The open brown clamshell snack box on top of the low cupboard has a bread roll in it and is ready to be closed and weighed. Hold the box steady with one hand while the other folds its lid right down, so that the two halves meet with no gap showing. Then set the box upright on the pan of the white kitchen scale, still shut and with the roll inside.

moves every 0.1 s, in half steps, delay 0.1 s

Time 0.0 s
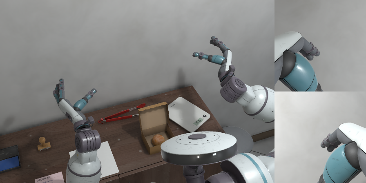C543 R573751589425487565565501576119t521486652i530630654m506630655e688823524 L432767540522486597596518481119t521513652i530370654m506370654e432889449

hold
Le485494486
L500500500e462482467
Le448474456
Le445470453
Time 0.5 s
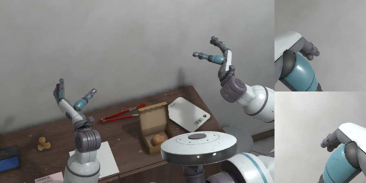C543 R573751589425487565565501576119t521486652i530630654m506630655e688823524 L432767540522486597596518481119t521513652i530370654m506370654e426886443

Le447466452
Le447464452
Le449460452
Le451458454
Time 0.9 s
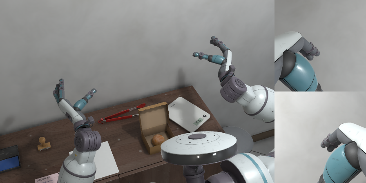C543 R573751589425487565565501576119t521486652i530630654m506630655e688823524 L432767540522486597596518481119t521513652i530370654m506370654e414879433

Le453456455
Le455454455
Le458454458
Le473468472
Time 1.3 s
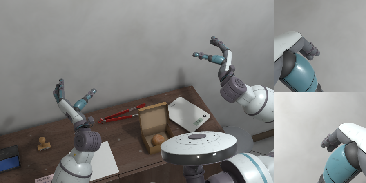C543 R573751589425487565565501576119t521486652i530630654m506630655e688823524 L432767540522486597596518481119t521513652i530370654m506370654e405869424

hold
hold
hold
L498500500
hold
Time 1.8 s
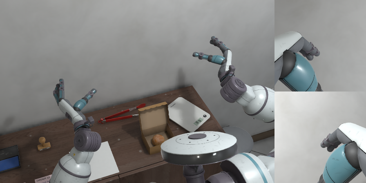C543 R573751589425487565565501576119t521486652i530630654m506630655e688823524 L432767540522486597596518481119t521513652i530370654m506370654e404867422

Rt500499500i500501500
Rt500493497i500509496m500504498
Rt499483492i500519489m500512493
Rt501475485i500526482m500523485
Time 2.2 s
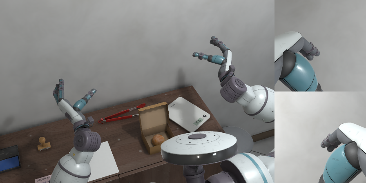C543 R573751589425487565565501576119t521480649i530636651m506634652e688823524 L432767540522486597596518481119t521513652i530370654m506370654e404867422

Rt500476483i500523481m500522483
Rt500485487i500513488m500514487
Rt499493491i500507492m500509491
Rm500506494
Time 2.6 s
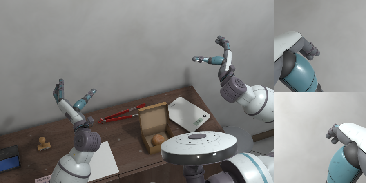C543 R573751589425487565565501576119t521457633i530658634m506655636e688823524 L432767540522486597596518481119t521513652i530370654m506370654e404867422

Rt500499497
hold
R498504500500498498500t501500500m501500500 L504502501498500502500
R497516495501494496500m500500501 L514506501495504503500
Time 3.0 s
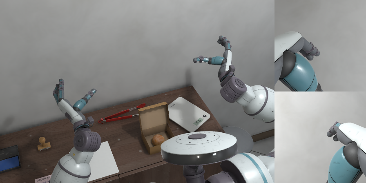C543 R573751589425487565565501576119t521456630i530660630m506660631e688823524 L432767540522486597596518481119t521513652i530370654m506370654e403867422

R496532491499490494500m500500501 L524512501490510506500
R493546484500486490500t500503502i500498501m500499500 L536516504485516511500e470462467
R490558481501482486500i500498503m500498502 L546520506482520515500e465448464
R490568479500480482500i500498502m500498501 L550524505478522516500
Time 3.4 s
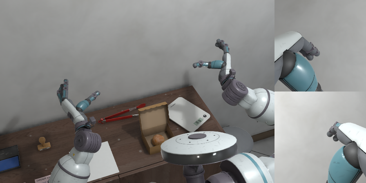C543 R571761586418493557557496582119t522458632i530659631m506659632e697820513 L440771541533498594592523469119t521514652i530370654m506370654e398860417

R488574479500476482500i500501500m500500501 L552526505478522516500
R487574477500476482500i500499501m500499500 L552526507478522516500
R488564481500480484500t500504503i500496503m500499501 L545522508481520514500
R494540489499486487500t500502502i500497503m500498503 L526514504488514510500e483458486
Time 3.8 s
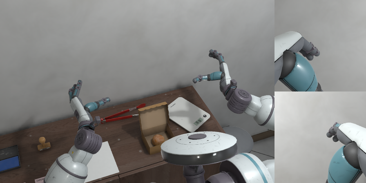C543 R568775581410503544544489589119t522459632i530658633m506658633e708808498 L451777542545514588584527453119t521514652i530370654m506370654e393849413

R497522495t500503502i500497501m500499501 L512506503493506505500
R498512498499496496500t500499499i500500501 L508504502495504503500
R498512498t500499499m500499501 L508504502496504501500
R500510498500496498500i500501500 L508504502498504502500
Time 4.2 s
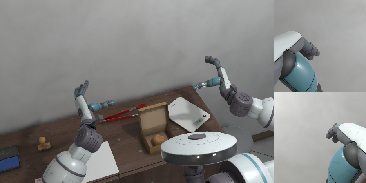C543 R567781579408508539538488592119t522461634i530655635m506657635e710803495 L454779543549521585580527447119t521514652i530370654m506370654e391846412

R498508498500496498500e504492491 L506502501497504503500
R498510498501496496500e503504497 L506504501e498494502
R498512498e501506496 L508504502496502501500e495488497
R498514498499496496500e501510496 L510504502495504503500e497486497
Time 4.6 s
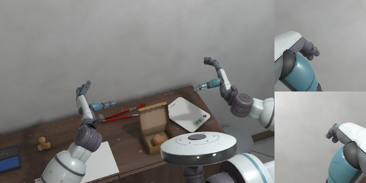C543 R566782579408509537536487592119t522460633i530656635m506656636e711803494 L456780543550523583579528445119t521514652i530370654m506370654e390844412

R497514497e497534503 L508502500497504503500
R497512497500496498500e497554503 L508504500498504502500
R497510497500496498500e493562505 L508504502498504502500
R498512498500496498500i500499501m500499501e489562504 L508504502497504503500
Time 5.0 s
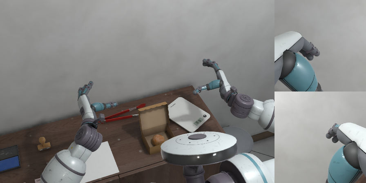C543 R566785578407511534533487594119t522460633i530656635m506656636e710812494 L457780543552526581576528442119t521514652i530370654m506370654e390843412

R496526491501492494500m500499500e495566495 L520510502490508506500
R491552486501484488500t500503502i500497502m500498501e498566483 L538518506483514511500
R487568483500478484500t500502502i500498501m500498501e503546476 L549520511481520514500
R488572481500476482500i500497502e510508473 L555522512480522516500
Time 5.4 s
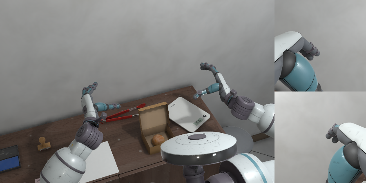C543 R564793575405517526524484596119t522461634i530654636m506655637e709825491 L464784544557536574570527434119t521514652i530370654m506370654e388838416

R486574479500476482500i500499501e513482476 L555526510478522516500
R482574478500476482500t500501502e514466485 L554524508478522516500
R482574478500478482500t500505503i500497501m500498501e512456492 L553526510478522516500
R484576480500478482500t500500501i500499501m500500501 L555526512478522516500
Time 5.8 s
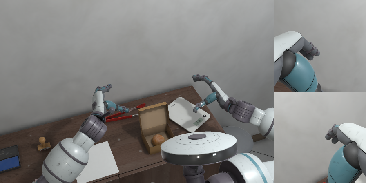C543 R561810570405530509504482598119t522463637i530652637m506654637e712819488 L476790545562553557554523419119t521514652i530370654m506370654e389833428

R484574480500476482500t500502503i500501500m500501500 L557524512478524516500
R484574480500476482500t500503502i500498501m500499500 L557524510478524516500
R482574480500476480500t500499500i500500501m500499501 L557526510478522516500
R482574480500476480500t500501501i500499501 L557526510478522518500
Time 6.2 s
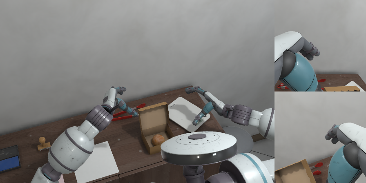C543 R557829564411545491482483597119t522466639i530650639m506652638e712806491 L490797547563570534535513407119t521514652i530370654m506370654e392830444

R483570482500478482500t500502501i500498501m500499500 L555524512480522516500
R485562482499482485500t499498500i500499501m500499501 L551522511481520514500e522478568
R487550485499486487500t499501501i500498502m500496503 L543520507483516511500
R492534490500488490500t500504502i500497502m500498501 L532512505490510508500
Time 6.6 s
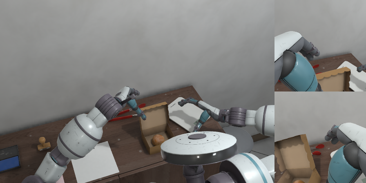C543 R554842560418554480468486594119t522466640i530650640m506652639e707791500 L500802548559580515521503402119t521514652i530370654m506370654e397826459

R495520495t500499500i500499501m500500501 L518506504495506505500
R497508497498498498500t500501500i500499500m500501500
Rt500505502i500495502m500497501
Rt500498498i501500500m500499501 L498500500500500500500
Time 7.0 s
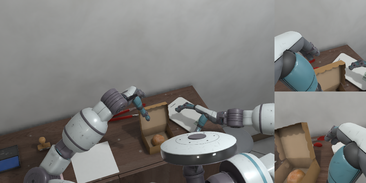C543 R554846559421557476463487592119t522468641i530648641m506651641e705787502 L504804548557582510517500401119t521514652i530370654m506370654e398825462

Rt500498499i500501500m500499501
R496504499t500498499i500504498m500502499 L503506505
R492514498t501504502i500501500m500500499 L508514510
R488520499t500501500m500499501 L511522515
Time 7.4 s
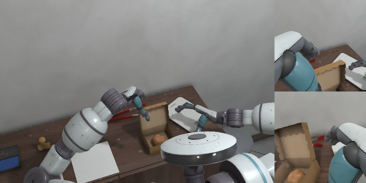C543 R553846558421557477463487592119t521468641i530648641m506650641e705789503 L504805549557582510517500401119t521514652i530370654m506370654e399826463

R486522499t500501500m500500501 L512526519
R486522497502500500500t500505502i500497501m500498501 L512526519
R488522497t501500500i500499501m500499501 L513526517
R488522499t501502501i500498501 L513524517
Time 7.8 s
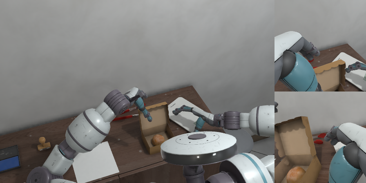C543 R550852558421557477463487592119t521472643i530647642m506648642e704795506 L507810552557582509517500401119t521514652i530370654m506370654e401830465

R486522499t501505503i500496502m500498501 L513528517
R482522496t500499500i500498502m500498502 L514534519
R482520496t500501500i500499500m500499500 L516538520
R482520496t500506502i500497501m500498501 L517538518
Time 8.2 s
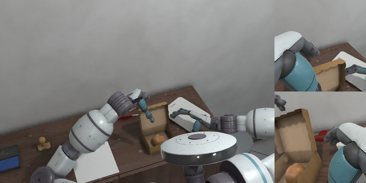C543 R546856557421557477463487592119t521474644i530644644m506647644e702799510 L510817556557582509517500401119t521514652i530370654m506370654e404834467

R481520494t500500501i500499501m500498502 L517542516
R475516491t500500501i500499502m500497504 L513548513e507522497
R470514489m500497504 L512554509e504524491
R470510489t500501501i500497503m500496503 L512552503
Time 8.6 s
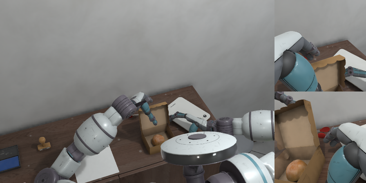C543 R541860556421557477463487592119t521475645i530643645m506644646e699805514 L513826560557582510517500401119t521514652i530370654m506370654e405839467

R473508490t500503501i500498501m500498500 L510540502
R483504494t500512504i500492503m500495501 L506524501
R493500496t500501501i500499501m500499501
Rt500502501i500497502m500498501 L500502498
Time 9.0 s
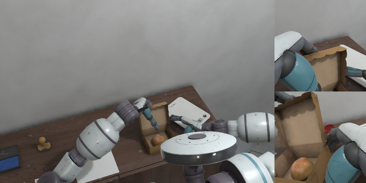C543 R536862554421557477463487592119t521481647i530638648m506640648e697809516 L515834560557582510517500401119t521514652i530370654m506370654e406843466

Rt500506502i500494503m500496501
Rt500497499i500501500m500501500
Rm500502500
hold
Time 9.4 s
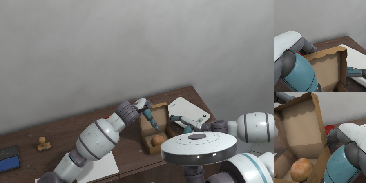C543 R536862554421557477463487592119t521480647i530638649m506640649e697809516 L515834560557582510517500401119t521514652i530370654m506370654e406843465

R500504500i500502499
R500508500
R500508500
R500508500
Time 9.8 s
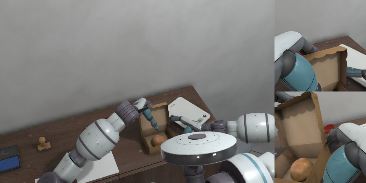C543 R536863554421557477463487592119t521477647i530640648m506640649e697810516 L515834560557582510517500401119t521514652i530370654m506370654e406843466

R500508502
R500510500
R500508500498498500500
R500498500500500500500
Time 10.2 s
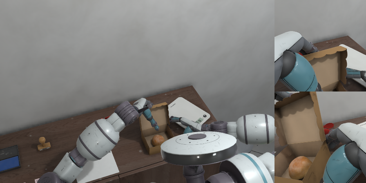C543 R537864554421557476463487592119t524477647i530640648m506640649e697811516 L515834560557582510517500401119t521514652i530370654m506370654e406843466

Rt497499499
hold
hold
hold
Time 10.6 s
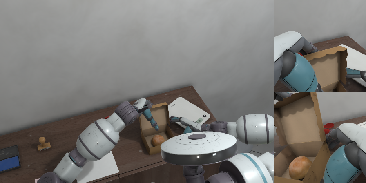C543 R536864554421557476463487592119t521476646i530640648m506640649e697811516 L515834560557582510517500401119t521514652i530370654m506370654e406843466

hold
R500498500t500503502i500496502m500496502
R500496500t500505503i500494503m500495503
Ri500494503m500495503
Rt500504502i500496503m500495503
Rt500504502i500497502m500495502
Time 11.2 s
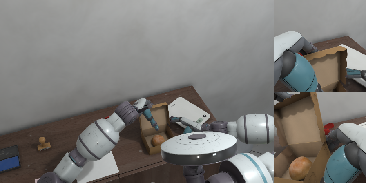C543 R536863554421557476463487592119t521480648i530634651m506636652e697811516 L515834560557582510517500401119t521514652i530370654m506370654e406843466

Rt500503502i500495503m500495503
Rt500503502i500493503m500495502
Rt500503502i500495502m500496501
Rt500501501i500501500m500495500
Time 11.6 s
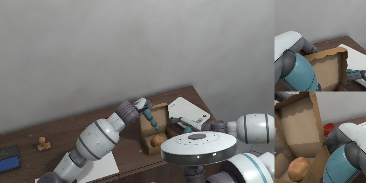C543 R536863554421557476463487592119t521483650i530630654m506629655e697811516 L515834560557582510517500401119t521514652i530370654m506370654e406843466

Rt500500499
Rm500495500
Rm500495500
Rm500495500
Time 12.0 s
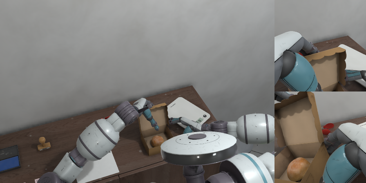C543 R536863554421557476463487592119t522484650i530631653m506624654e697811516 L515834560557582510517500401119t521514652i530370654m506370654e406843466

Rt500498500m500495500
Rt500498500m500495500
Rm500495500
Rm500495500
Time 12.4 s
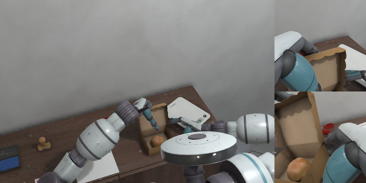C543 R536863554421557476463487592119t521481650i530631653m506618654e697811516 L515834560557582510517500401119t521514652i530370654m506370654e406843466

Rm500495500
Rm500495500
Rt500505502i500498501m499500500
Rt500509503i500496501m499500500
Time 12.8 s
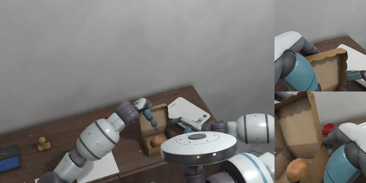C543 R536863554421557476463487592119t522481650i530631653m506614654e697811516 L515834560557582510517500401119t521514652i530370654m506370654e406843466

Rt500513504i500493502m500499500
Rm500496500
Ri500498501
hold
Rt499510503
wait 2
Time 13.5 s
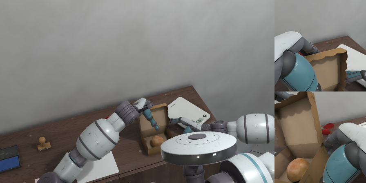C543 R536863554421557476463487592115t522484651i529626655m506614655e697811516 L515834560557582510517500401119t521514652i530370654m506370654e406843466

L499492485500506500500
L500484471500512500500
L500476461502514500500
R498500500 L504474456504516501500
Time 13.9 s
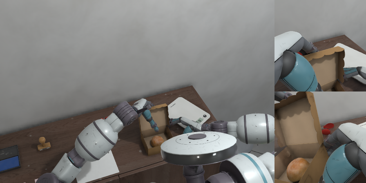C543 R537863554421557476463487592115t522484651i529626655m506614655e697811516 L515831555557582506510501401119t521514652i530370654m506370654e404841463

L506478446504518499500
L507484438504520499500
R500500500 L507494432506520499500
L509504430506522499500e478500450
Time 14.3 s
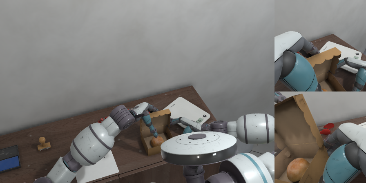C543 R536863554421557476463487592115t522484651i529626655m506614655e697811516 L517828539558582502494506400119t521514652i530370654m506370654e400841456

L509516432504522499500
Rt498509502m501497500 L508528436504522499500
L506538444504522499500
L504544452504520499500
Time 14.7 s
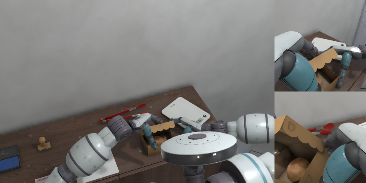C543 R536863554421557476463487592115t522484651i529626655m506614655e697811516 L518833527558582497480510403119t521514652i530370654m506370654e396843444

L500546461505518497500
L501546469503516497500
L498542481502512498500
L499538487502510498500
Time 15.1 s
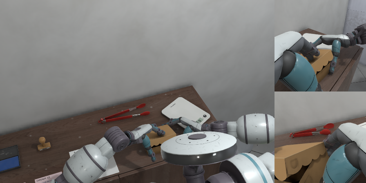C543 R536863554421557476463487592115t521484651i529626655m506614655e697811516 L518842520558581493469514406119t521514652i530370654m506370654e395847433

L498532491502510500500
L497526493502508500500
L498520498500506500500
L498516498500504498500
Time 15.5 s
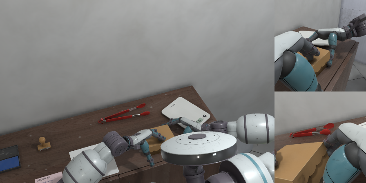C543 R536863554421557476463487592115t521484651i529626655m507614655e697811516 L518848518558581491464515408119t521514652i530370654m506370654e394849429

L498512498
L498510498500502500500
L500508500
Rt500508502 L500506502500502500500
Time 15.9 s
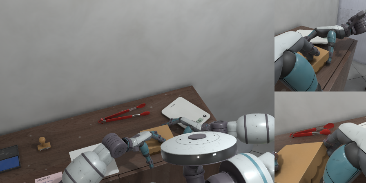C543 R536863554421557476463487592107t521491653i529624655m507612655e697811516 L518850518558581490462516409119t521514652i530370654m506369654e395850427

Rt501511503i500494501m499494500 L500504500
Ri500494501m499494500 L500506500
Rt500508502 L500506500
Rt500504501i501503499 L500506500
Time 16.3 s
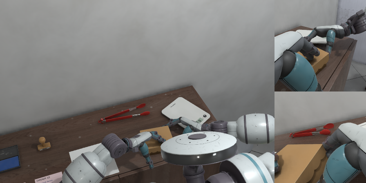C543 R536863554421557476463487592092t521498655i529615657m506606655e697811516 L517851518558581490462517409119t521514652i530370654m507369654e395850427

Rt500495499i500502498m500509499 L500506500
Rt498483495i501520493m500520498 Lm498501501
R500498500t499478491i500525489m500535492
Rt503481491i500521491m500528493 Lm497502501
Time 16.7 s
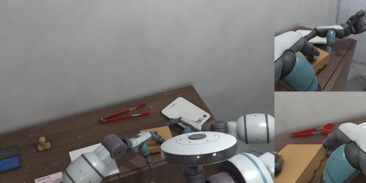C543 R536863554421557476463487592119t520486651i530631652m506625652e697811516 L517851518559581491462517409119t521514652i530370654m507369654e395850426

Rt501486492i500512493m500518494
Rt500493496i500505497
Rt499497498 L500504502m497502500
L494490501
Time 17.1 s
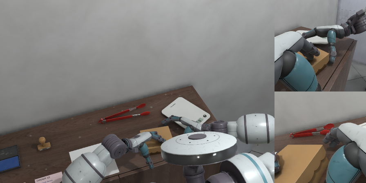C543 R536863554421557476463487592119t521473644i530643645m506643646e697811516 L517851518559581491462518409119t521514652i530370654m507369655e395850426

R498500500 L486474497m497502500
R497492493499502496500 L475454492m500501500e483462494
R497482485496506489500 L459440489m501499500
R493474474494510482500e486460517 L440442483m502499500
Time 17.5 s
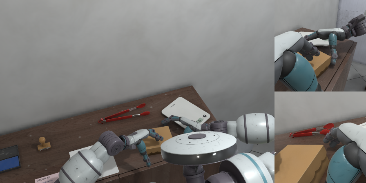C543 R536861553423559477465490593119t521473644i530643645m506643646e697809516 L512842517558581490462516409119t521514652i530370654m504371654e391843424

R484472468491510476500 L427454478
R466478470490512471500 L419460476
R448490474490512469500 L419462476
R439500480492512472500 L427464480
